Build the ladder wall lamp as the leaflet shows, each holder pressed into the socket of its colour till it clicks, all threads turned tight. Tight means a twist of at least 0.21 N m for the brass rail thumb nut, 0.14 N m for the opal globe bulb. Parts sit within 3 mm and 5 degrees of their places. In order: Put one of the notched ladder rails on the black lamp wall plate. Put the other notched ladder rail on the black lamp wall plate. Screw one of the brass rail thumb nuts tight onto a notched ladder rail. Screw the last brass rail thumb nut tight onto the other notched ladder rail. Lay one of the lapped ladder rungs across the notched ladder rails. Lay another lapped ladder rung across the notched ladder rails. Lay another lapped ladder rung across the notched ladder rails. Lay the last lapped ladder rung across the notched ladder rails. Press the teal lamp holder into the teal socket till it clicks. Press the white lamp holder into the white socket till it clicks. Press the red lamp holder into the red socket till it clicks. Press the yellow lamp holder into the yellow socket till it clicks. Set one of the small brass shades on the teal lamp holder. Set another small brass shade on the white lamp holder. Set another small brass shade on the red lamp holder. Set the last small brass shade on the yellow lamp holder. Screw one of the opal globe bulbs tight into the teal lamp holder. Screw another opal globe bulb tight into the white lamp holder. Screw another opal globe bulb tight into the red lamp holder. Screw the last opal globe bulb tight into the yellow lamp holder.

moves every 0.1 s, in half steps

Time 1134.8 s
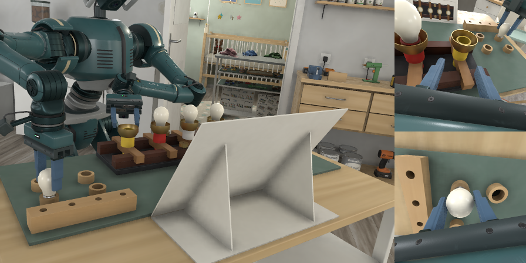C517 R429596434499600500420500560044e372528481 L454584518523538411403500475056e503573609

R500500500500500500460
R500500500500500500490
R500500500500500500490
R500500500500500500490
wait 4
R501474502500498500500 L504506485
R502448506500494500500 L508512470
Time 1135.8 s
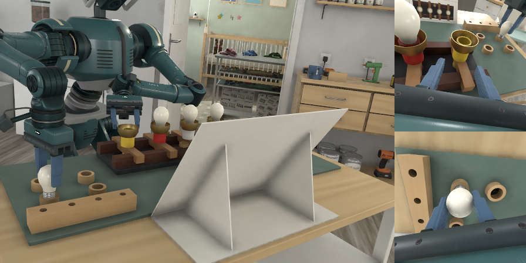C517 R429592434499600500419500559043e371528481 L455585516524539411403500475056e503574609

R511426522500478500500 L509514464
R520418542500460500500 L507514465
R529426563500442500500 L507514468
R533444575500430500500e493478505 L508512473
R536458582500424500500 L507510475
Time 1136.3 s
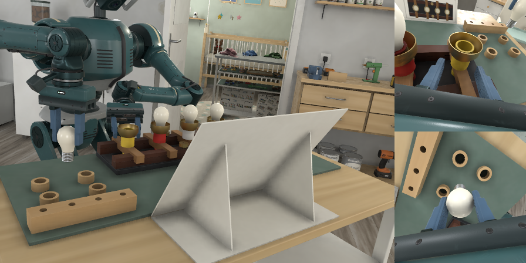C517 R436573449500600499401500515043e368522483 L457589507523538411403500475056e500574606

R536466582501424502500 L507508478
R538470581501424502500 L507510478
R538472581503424500500 L507510478e497494492
R539472583503424500500 L505508479e496494491
R538472581500424500500 L503506480e495496493
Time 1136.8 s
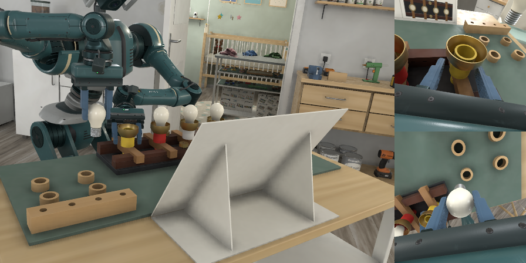C517 R446565471500600499416499446043e371519483 L459591501523538411403500475056e499573604

R536472580500424500500 L502506489
R538472581500424500500
R538478581501426502500e539476504
R536484580501426502500e541474506
R537500577500428500500
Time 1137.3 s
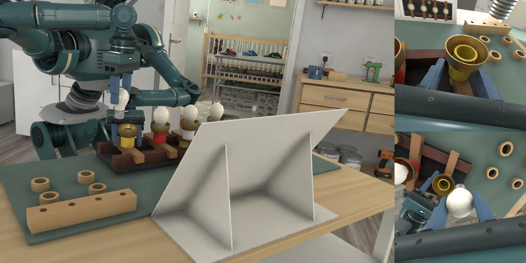C517 R456560494500600498473498404043e381513484 L459592500523538411403500475056e498573604

R532518570502434499500
R519534541502460499500
R508540514500484500500
R501526502
hold
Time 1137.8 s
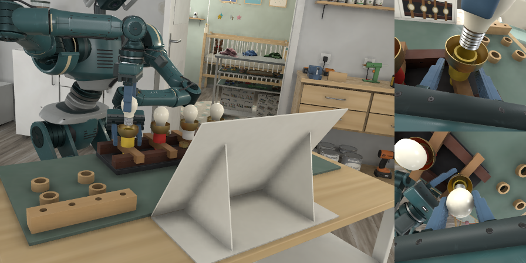C517 R460567501500600498498498400043e387514483 L459592500523538411403500475056e498573604

hold
R498508501
R498518501501502502500
R499520498
R502516499
R500518500
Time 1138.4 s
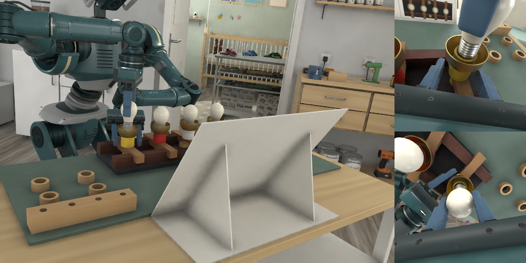C517 R460571501499600499497499400043e387516483 L459592500523538411403500475056e498573604

R500522500
R499516498
R500506500500508500500 L500500500498500501474
R500502500500546500500e498494501
R500502500500586500500
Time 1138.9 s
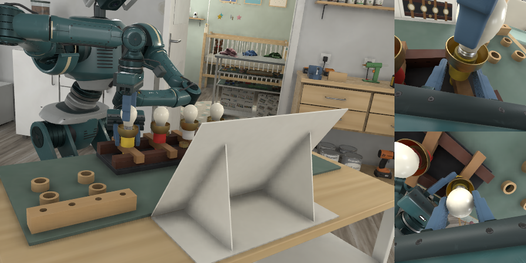C517 R460573501499600499483499401043e387516483 L459592500523538410403499475042e498574604

R500502500500606500500e500488503
R500502500500608500500
R500502500500610500500
R500502500500610500500e498488504
R500502500500610500500 L502500499500500500490
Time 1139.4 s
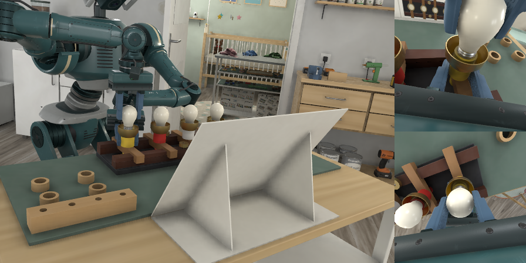C517 R460573501499600500408499461043e387514483 L459592500523538410403499475037e498573604

R500500500500610500500
R500500500500608500500
R500500500500610500500e498486504
R500500500500610500500
R500500500500608500500
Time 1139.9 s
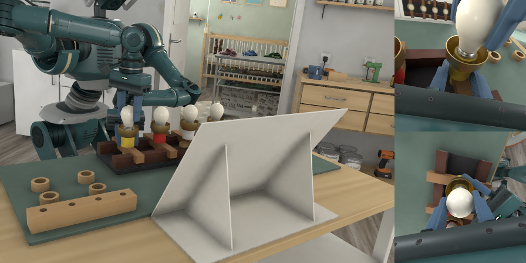C517 R460574501500600501419500559043e386511484 L459592500523538410403499475037e498573604

R500500500500610500500e499488506
R500500500500610500500
R500500500501610502500
R500500500501608502500e502484506
R500500500500608500500
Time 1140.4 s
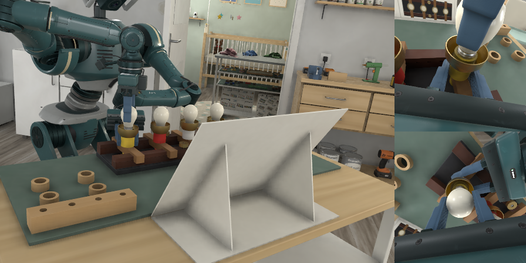C517 R460574501501600501508499600043e386508485 L459592500523538410403499475037e498574604

R500500500500608500500
R500500500501610502500
R500500500501608502500e502502499
R500500500500610500500
R500500500500610500500
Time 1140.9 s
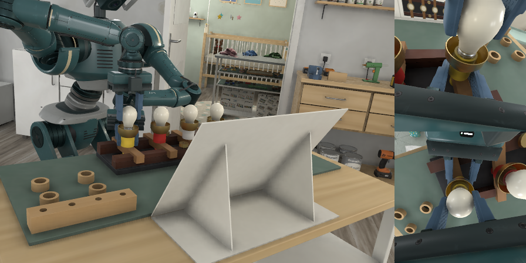C517 R460574501502600500589499545043e386507486 L459592500523538410403499475037e498573604

R500502500501610502500e502500499
R500500500501610502500
R499500498500610500500
R500500500500610500500
R500500500500610500500
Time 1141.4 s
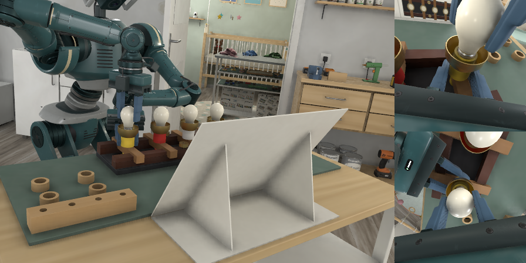C517 R460574501501600499585499447043e387505486 L459592500523538410403499475037e498573604

R500500500500600500500
R500500500500562500500
R500500500500524500500
hold
hold
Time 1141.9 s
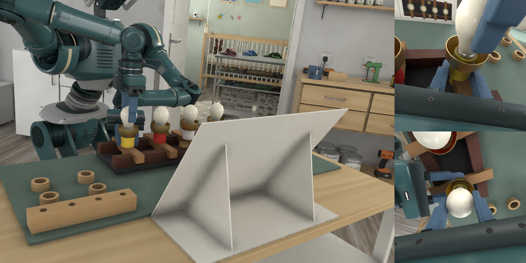C517 R460574501500600499550499413043e387504487 L459592500523538410403499475037e498573604

R500500500500500500510
hold
hold
hold
R500500500500492500500
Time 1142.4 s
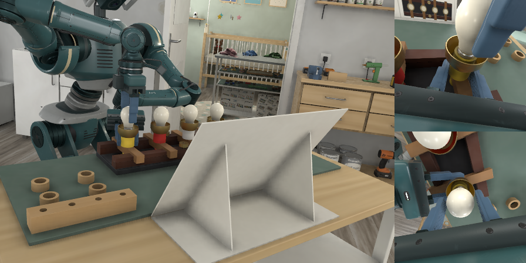C517 R460574501500600499550499413053e387504487 L459592500523538410403499475037e498573604

R500500500500454500500
R500500500501412502500e498508497
R500500500501392502500
R502500499500388500500
R502502499500386500500
